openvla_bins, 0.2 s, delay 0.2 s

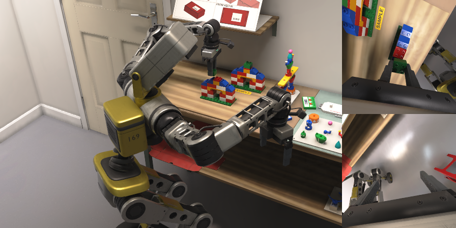R 343 126 1425, 8 83 55, 45 46 -76, 110. L 185 -193 1938, 7 83 55, -44 52 -73, 31. Base. Camera 1074, -8 -83 -55

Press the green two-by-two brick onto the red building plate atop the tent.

128 128 128 128 128 128 255 131 132 130 129 130 131 0 128 128 128
